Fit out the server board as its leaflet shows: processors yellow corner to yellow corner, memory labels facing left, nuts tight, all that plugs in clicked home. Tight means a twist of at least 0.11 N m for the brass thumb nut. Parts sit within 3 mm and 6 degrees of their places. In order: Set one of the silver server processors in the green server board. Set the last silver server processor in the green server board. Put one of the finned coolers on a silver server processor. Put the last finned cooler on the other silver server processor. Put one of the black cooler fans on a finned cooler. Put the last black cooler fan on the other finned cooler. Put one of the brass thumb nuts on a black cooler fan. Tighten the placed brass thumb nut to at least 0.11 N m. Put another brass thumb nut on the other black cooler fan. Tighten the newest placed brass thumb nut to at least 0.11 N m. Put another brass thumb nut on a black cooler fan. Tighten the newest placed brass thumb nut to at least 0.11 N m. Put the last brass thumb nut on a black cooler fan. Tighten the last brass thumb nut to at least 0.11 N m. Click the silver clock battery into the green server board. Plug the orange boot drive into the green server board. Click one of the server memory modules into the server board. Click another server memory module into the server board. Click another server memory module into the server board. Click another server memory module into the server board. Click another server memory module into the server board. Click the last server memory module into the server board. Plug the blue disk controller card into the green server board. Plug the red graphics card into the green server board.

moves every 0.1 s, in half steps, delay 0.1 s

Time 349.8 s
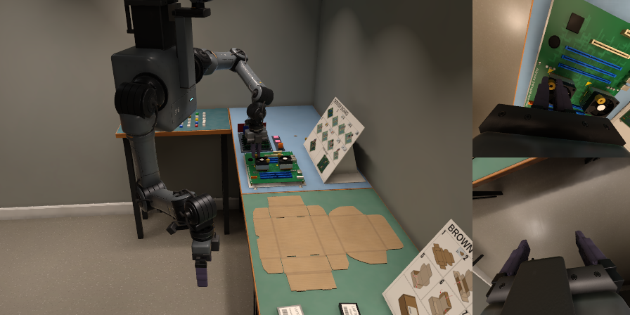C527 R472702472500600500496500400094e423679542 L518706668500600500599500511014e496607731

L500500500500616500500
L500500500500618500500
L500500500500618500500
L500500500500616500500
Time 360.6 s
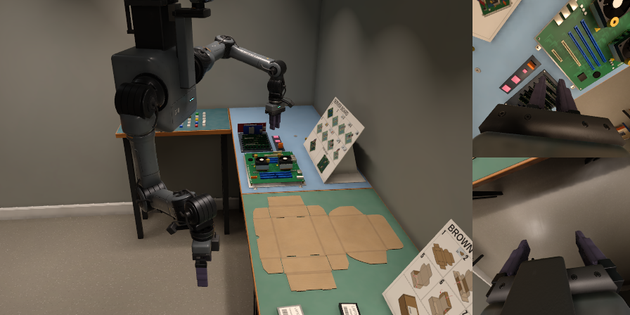C527 R472702472500600500496500400094e423679542 L544688713500600499428499430023e481593739

hold
hold
B501500501
B508502505
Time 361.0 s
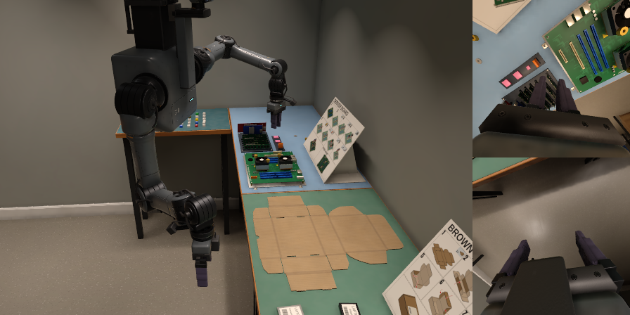C527 R472702472500600500496500400094e423679542 L545688715500600500434500425023e481593739

B521506513
L507498500 B536510522
B547514530
B552516534
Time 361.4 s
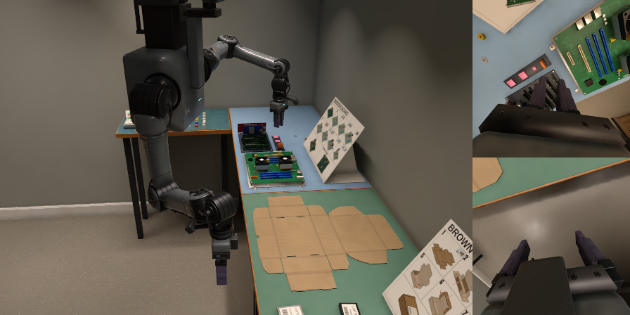C527 R490702474500600500501500400094e435679541 L551688720500600500438500422023e485593740

B553516534
B549514531
B540512526
B528508518
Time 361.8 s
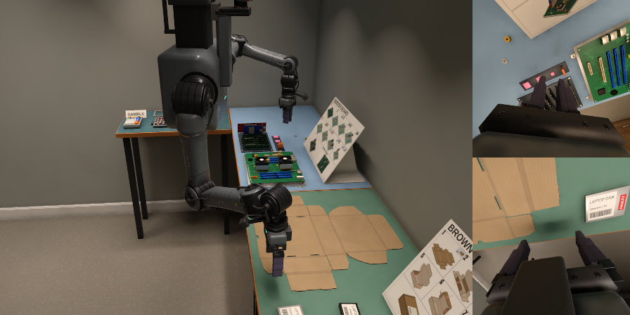C527 R527702482500600500511500401094e465679543 L563688733500600500446500416023e494593746

B514504509
hold
hold
hold
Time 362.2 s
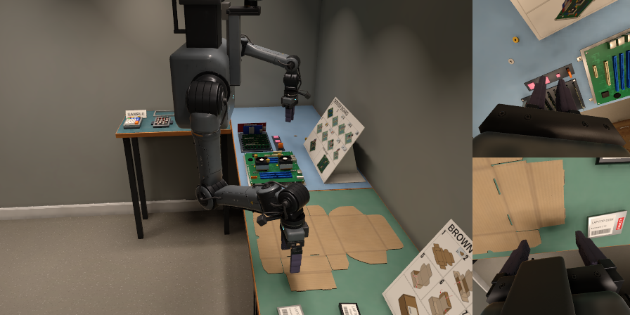C527 R535702484500600500513500401094e475679544 L564688736500600500448500414023e497593748

hold
hold
hold
L508508521500476500500
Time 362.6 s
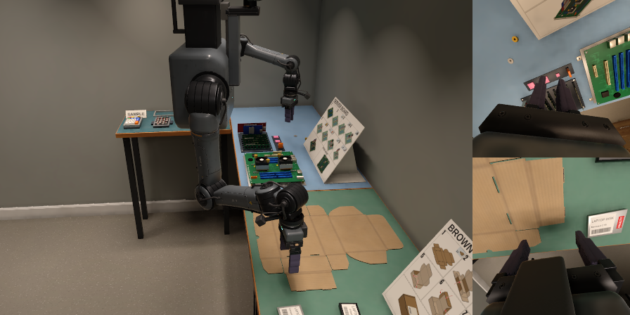C527 R535702484500600500513500401094e474679544 L564688736500600500448500414023e497593748

L516516544500452500500
L522520554500438500500
L525522555500430500503
L528524551500428500500
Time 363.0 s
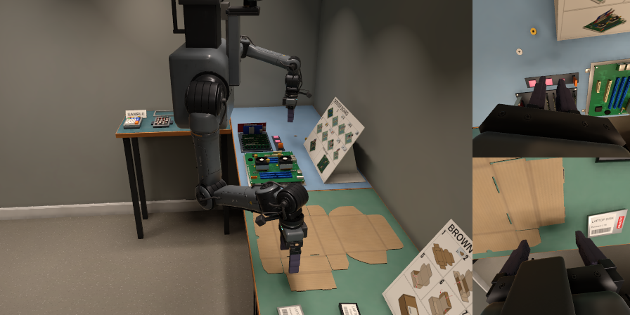C527 R535702484500600500513500401094e475679544 L568692745500600500484500401023e500595748

L527524547500428500500
L528524539502428499500
L526524533502428499505
L528524528500428500500
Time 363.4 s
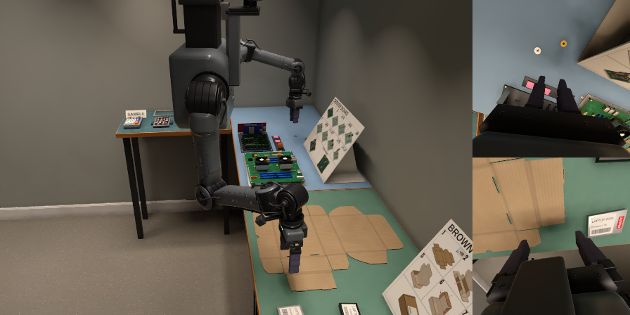C527 R535702484500600500513500401094e475679544 L574697755500600500539500408028e506599746

L529522522500428500500
L530522515500428500500
L529524511500428500500
L528526504502426499500
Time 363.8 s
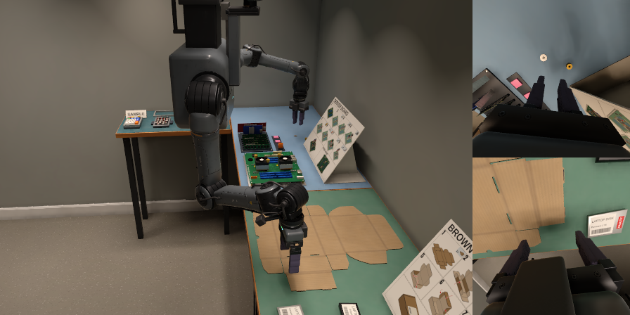C527 R535702484500600500513500401094e475679544 L581702759500600499582500442028e514605744

L528524497502426499503
L530522492500428500500
L531524486500428500500
L529530483500432500500e533520478
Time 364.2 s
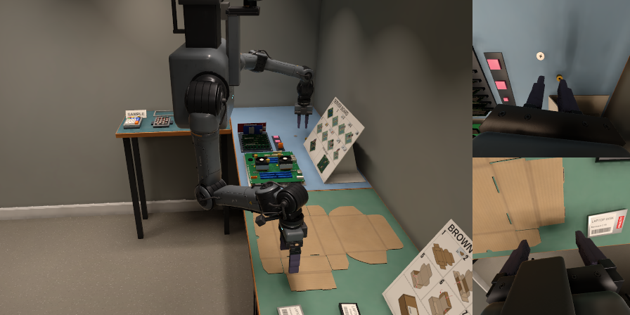C527 R535702484500600500513500401094e475679544 L587708758500600500600500495031e521611740

L524536481500440500500
L518536487500462500500
L506536494500482500500
L502522499
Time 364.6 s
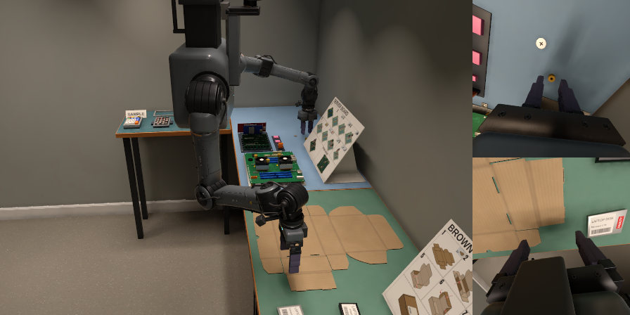C527 R535702484500600500513500401094e474679544 L592715755500600500595500532031e528616735

L500508500
hold
hold
L502512499
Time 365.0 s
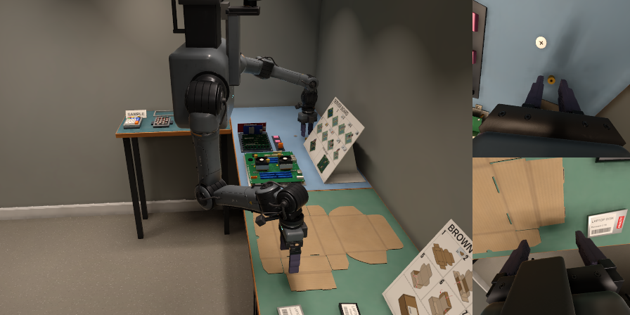C527 R535702484500600500513500401094e475679544 L592717755501600500594500533031e529617734

L502526499
L501528497
L500522500
L500512500
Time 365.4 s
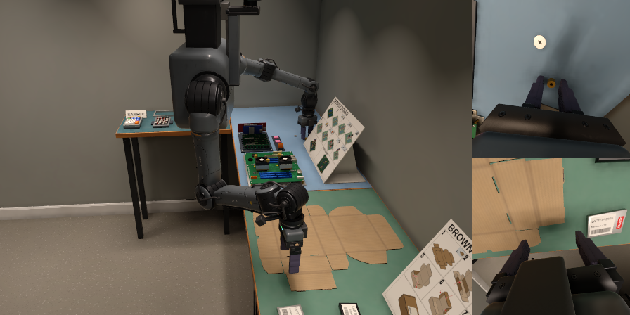C527 R535702484500600500513500401094e475679544 L592722755500600500594500533031e530620732

hold
hold
L501498502501500502478
hold
L502500499500500500500
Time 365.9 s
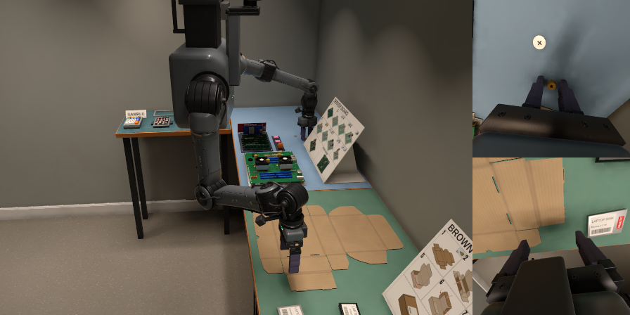C527 R535702484500600500513500401094e475679544 L592723755500600500594500533031e531621731

hold
hold
hold
hold
